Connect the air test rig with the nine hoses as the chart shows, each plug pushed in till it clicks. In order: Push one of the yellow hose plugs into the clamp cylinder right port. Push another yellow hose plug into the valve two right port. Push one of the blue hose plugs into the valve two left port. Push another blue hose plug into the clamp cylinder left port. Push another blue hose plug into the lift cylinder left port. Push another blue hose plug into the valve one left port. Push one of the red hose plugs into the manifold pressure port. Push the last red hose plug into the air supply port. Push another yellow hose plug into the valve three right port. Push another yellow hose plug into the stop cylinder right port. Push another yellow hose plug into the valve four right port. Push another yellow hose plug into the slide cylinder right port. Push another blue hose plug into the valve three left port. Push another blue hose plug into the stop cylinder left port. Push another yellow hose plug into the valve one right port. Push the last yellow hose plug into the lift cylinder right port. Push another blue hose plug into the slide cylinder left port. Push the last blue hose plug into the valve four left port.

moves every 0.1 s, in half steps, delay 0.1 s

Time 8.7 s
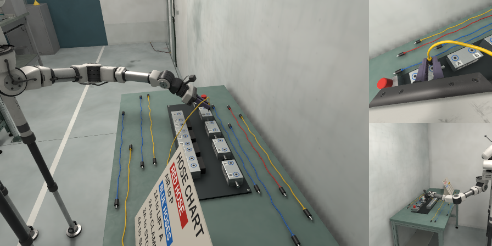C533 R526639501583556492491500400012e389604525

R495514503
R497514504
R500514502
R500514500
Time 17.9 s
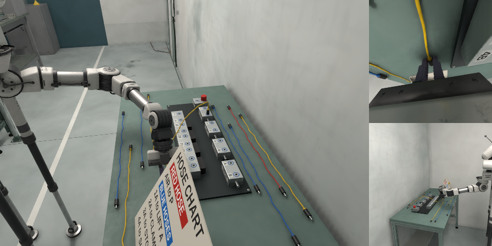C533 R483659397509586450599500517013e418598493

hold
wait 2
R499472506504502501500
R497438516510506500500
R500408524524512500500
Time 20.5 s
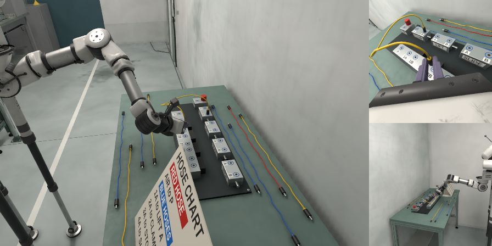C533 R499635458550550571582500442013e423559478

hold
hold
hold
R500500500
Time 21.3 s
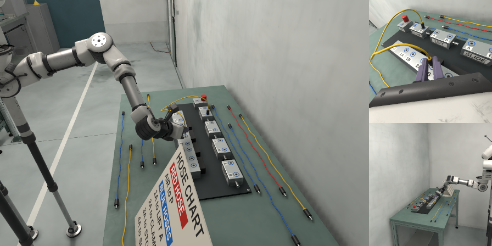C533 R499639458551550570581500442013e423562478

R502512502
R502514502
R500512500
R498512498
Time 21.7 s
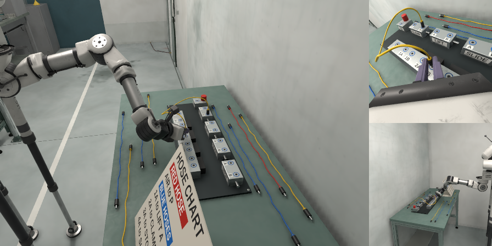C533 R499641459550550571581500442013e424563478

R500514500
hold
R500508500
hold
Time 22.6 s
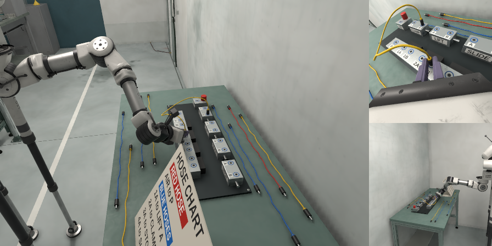C533 R499644459551549571581500442013e424565477

R502530500
R500520500
R500510500
R500498500
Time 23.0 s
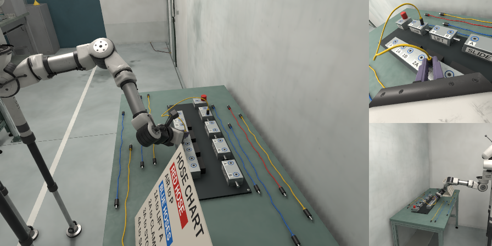C533 R499645459551548571581500442013e425566476

R500496500
hold
hold
R500496500500500500510
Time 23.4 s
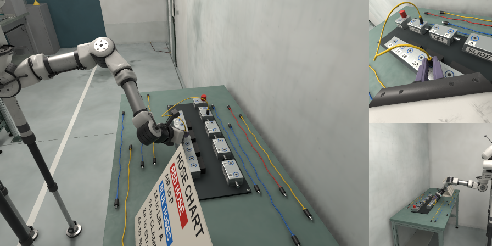C533 R499645459550550570581500442013e424566477

hold
hold
hold
hold
hold
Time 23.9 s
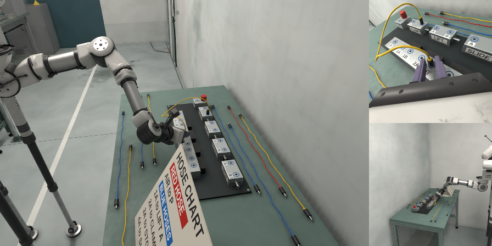C533 R499644459550550570581500442023e424565478

R492492488
R479472470498502502500
R476442463490512509500
R482410475483526517500e462440567
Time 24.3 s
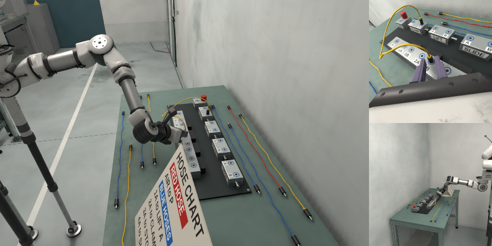C533 R496640454551552569580500440023e424563477

R488390486476536524500e446450602
R490386490473542528500e438472611
R475398490475544530500e440488599
R447426487476544532500e438490589
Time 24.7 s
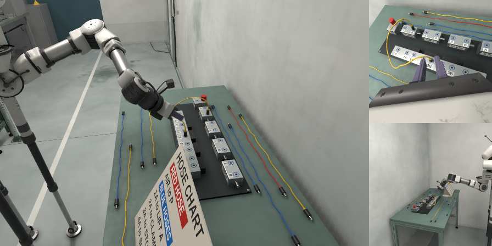C533 R493618451555572543561501421023e414553495

R445454489481534525500
R470480495492518513500
hold
R500504498500500502500
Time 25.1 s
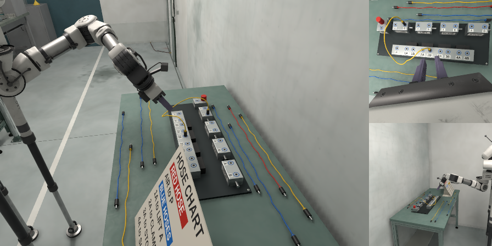C533 R485609449550583525544500410023e404551508

hold
B501499501
B503496502
B507491504
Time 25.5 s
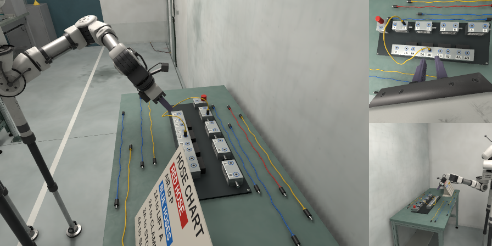C533 R485609449550583525545500411023e404551508

B510485506
B514480508
B517476509
R502500500 B520473511
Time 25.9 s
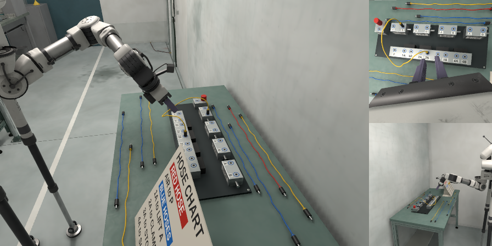C533 R490609446549583526546500411023e408551505

B523469513
B526466514
B527463515
B529460516
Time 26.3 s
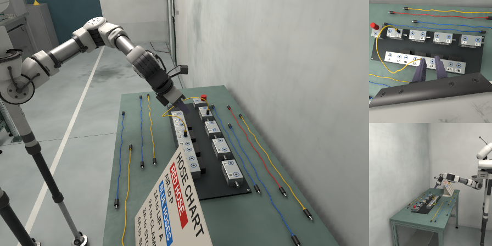C533 R502609442548583528550500413023e417551497

B530458517
B531458518
B532458518
B532457518
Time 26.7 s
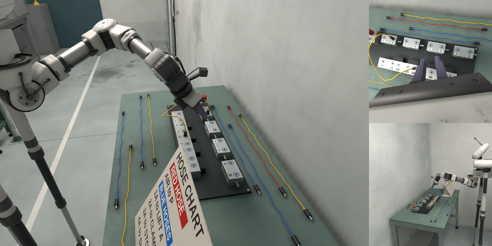C533 R516609437547583530554500416023e428551488

B531457518
B530459517
B530461516
B528463516
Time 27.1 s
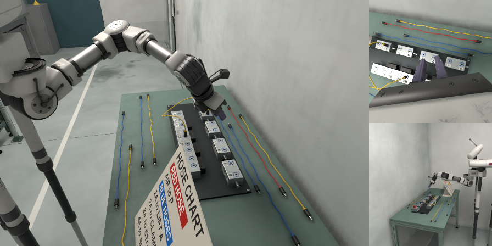C533 R532609432545583533559500419023e441551479

B526465515
B523468513
B520472511
B517476510
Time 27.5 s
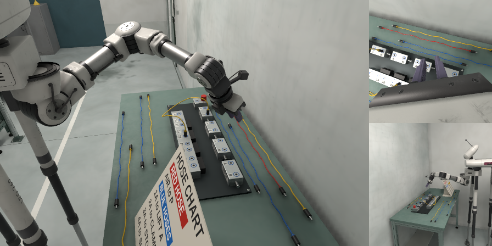C533 R544609430544583535562500422023e452551472

B514481508
B511485506
B507490504
B504495502
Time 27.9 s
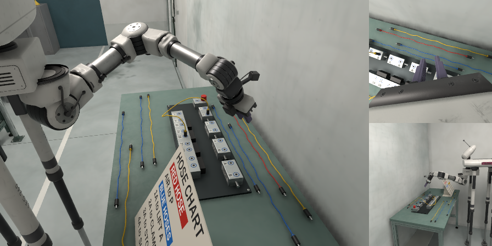C533 R551610428543583535564500423023e459551468

hold
hold
hold
hold
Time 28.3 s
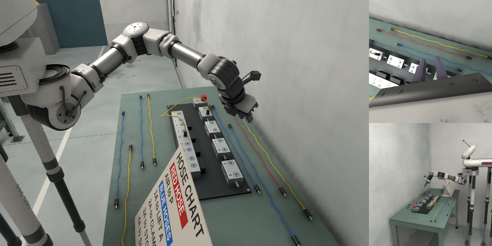C533 R552609428543583536564500423023e460551467

R500502506499504502500
R494514545495522511500
R489524587489540521500
R485524607488550528500
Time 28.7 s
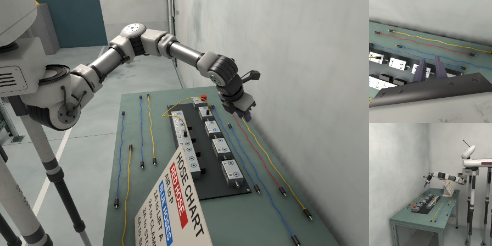C533 R551611434541586529555502417023e457552470

R484518604490552528500
R485510598494552530500
R483504597496554531500
R482504599498554532500
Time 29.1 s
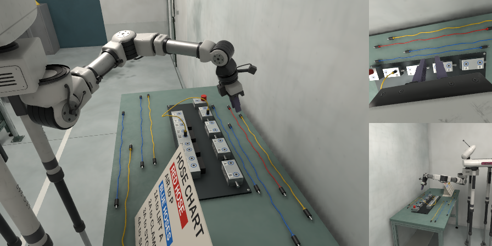C533 R547615456528596509519503402023e445560479

R482504599500552530500
R483504597505552530500
R482502599506552531500
R483500601511552531500
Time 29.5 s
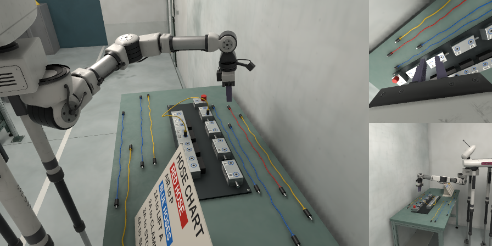C533 R543615478507600502480503402023e448563479

R484500604514552528500
R486500605517552527500
R485500607520554526500
R485504607522554525500
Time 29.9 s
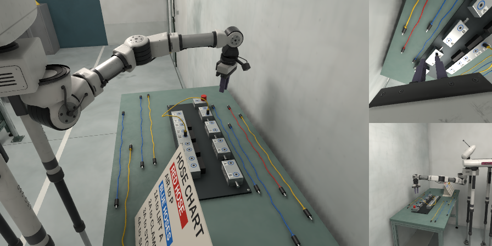C533 R539615500489599511444503417023e457563473

R486510605522552525500
R491530598526552522500
R495552589527554518500
R496576581528554516500
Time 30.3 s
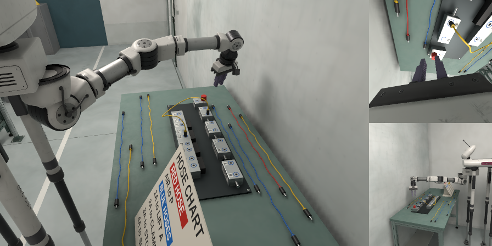C533 R536620521481593532416502445023e464565469

R497594568529552512500
R500600552525542508500
R501592533517528505500
R502556516510516502500
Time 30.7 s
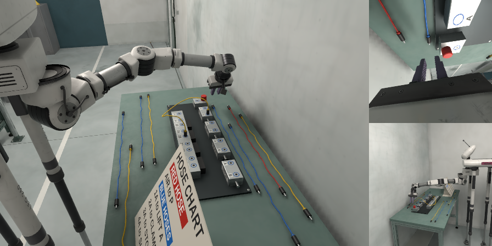C533 R535639535486584553403500476023e460573473

hold
hold
hold
R501450498496504498500
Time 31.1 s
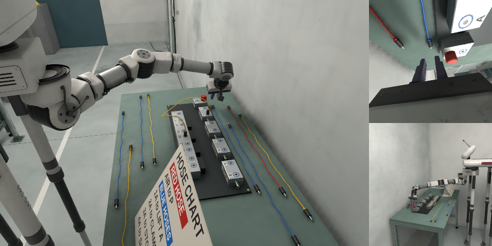C533 R535644536489582556402500480023e459576474

R499400497492506499500
R495374496490508498500
R490382493490508498500
R469408485490510498500
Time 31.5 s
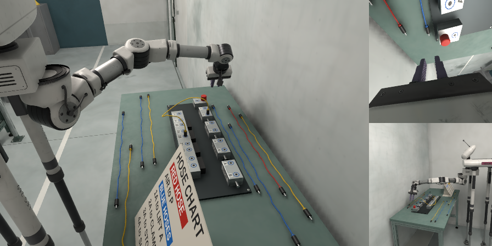C533 R534623535492585552401500485023e455566475

R449438476491508501500
R458468482
R483490493497502501500
hold
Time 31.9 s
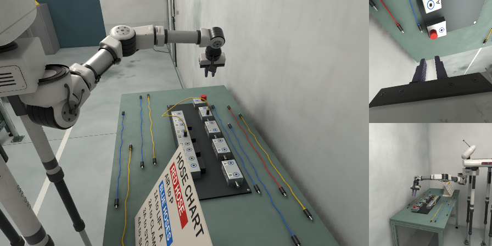C533 R527612531495587548401500490023e443556479

hold
hold
hold
B502503499
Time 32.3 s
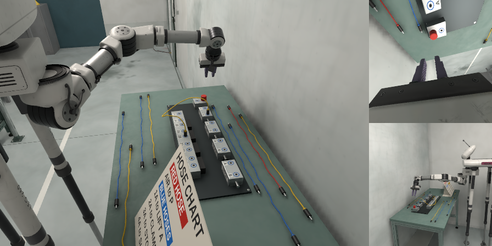C533 R527612531495588548401500490023e443556479

B509510494
B518519488
B525527484
B529531482
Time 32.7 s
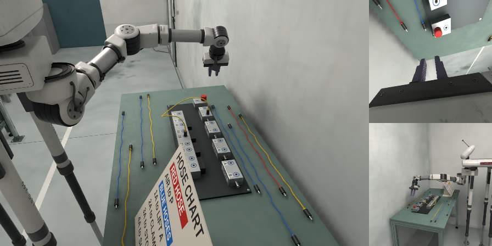C533 R533612534496588548400500492023e447556482

B528530482
B523525485
B515517490
hold
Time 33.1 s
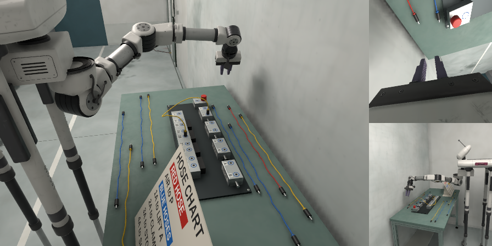C533 R548612540498588548400500497023e460556492

hold
hold
hold
hold
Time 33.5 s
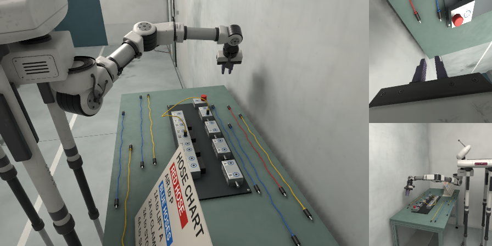C533 R548612540499588548400500497023e461556494

hold
hold
hold
hold
R493500464492476497500
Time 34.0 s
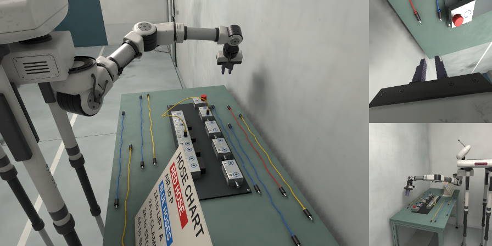C533 R548612540499588548400500497023e461556494

R486500428483452494500
R484498410481444494500
R483500412481442494500
R485500413482442492500
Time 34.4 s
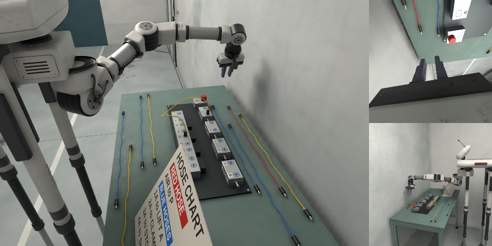C533 R546612528490592538405502470023e463555492

R486500411480442489500
R486498411483442488500
R488498411483442488500
R490498412485442487500
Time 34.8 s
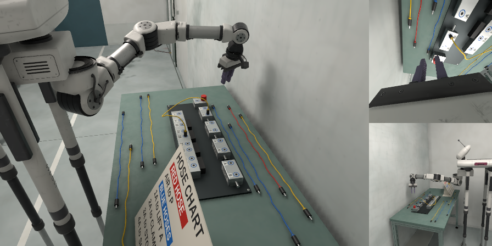C533 R544612509485597521426503433023e462554493

R489500414486440485500
R490498410488440485500
R493498409490442486500
R497498404493442489500
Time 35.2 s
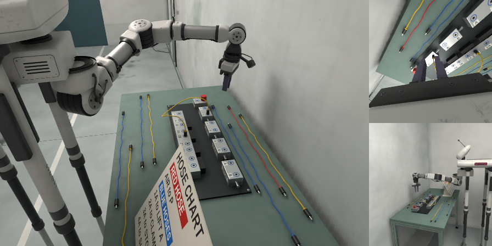C533 R542612490490599506461502408023e458553495

R500500401494440492500
R501500397496440494500
R502500395496440499500e525506489
R505498392497440501500e537510485
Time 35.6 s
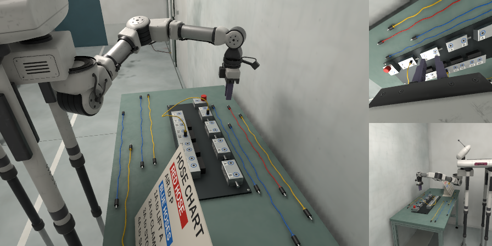C533 R542611469496600500504500400023e457550494

R507500391499438502500e542500476
R505500390499438502500e546506475
R505500390497438501500e548506472
R507500391497438501500e546494465
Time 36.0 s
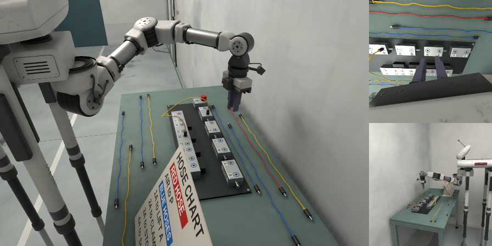C533 R543611445496600498548500412023e466552489

R507500391497438503500e548488459
R505500390497440501500e551508462
R505500390497440501500e552510458
R507500391497438501500e549496449
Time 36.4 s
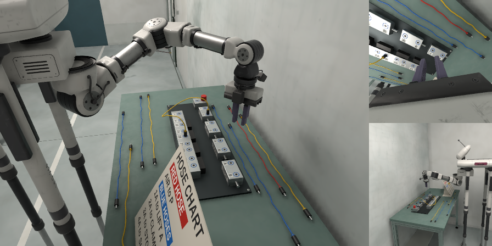C533 R545611422497600495582500442023e477551481

R509498391497438501500e547498448
R507500393496440501500e549512449
R509506399493442502500e544510450
R514518420489450501500e531512464
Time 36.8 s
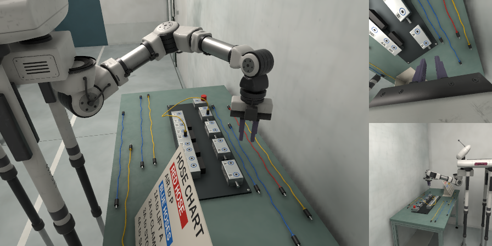C533 R546611398499600492599500484023e487552470

R519532445481458500500
R523552480469470498500e495540528
R530570510461482495500e479564556
R534584537454492493500
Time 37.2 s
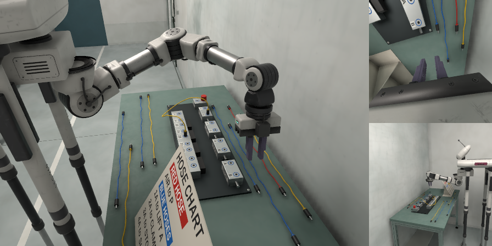C533 R550618386503598479599500515023e491557467

R536592550451498490500
R531590546459500490500
R523582533470500494500
R511552516
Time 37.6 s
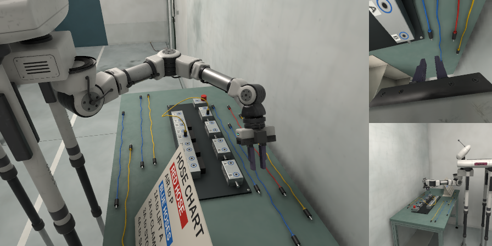C533 R557637394509586449598500518023e483580482

R503520505496500499500
hold
hold
R501526498
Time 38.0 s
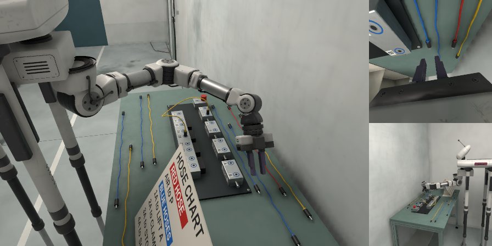C533 R559644396510582443598500518023e481588483

R502554494500502500500
R503562492500504500500
R501554496
R501538498
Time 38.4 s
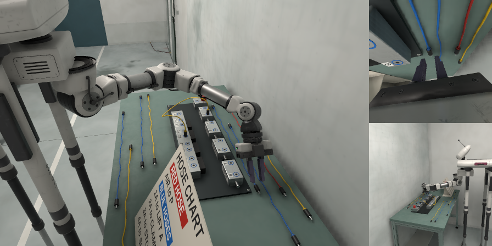C533 R559653395509582443599500517023e482592482

R500526500
R500512500
hold
R500500500500500500477
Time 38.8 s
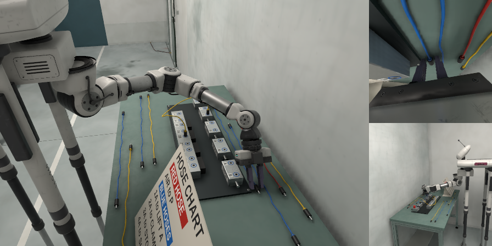C533 R559659395509582443599500516023e482595481

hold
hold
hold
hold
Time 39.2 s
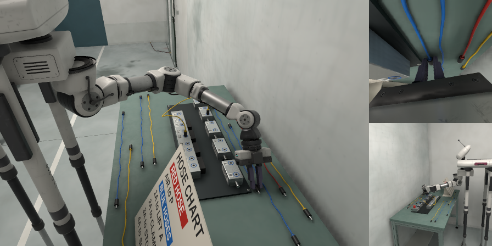C533 R559659395509582443599500516013e482595481

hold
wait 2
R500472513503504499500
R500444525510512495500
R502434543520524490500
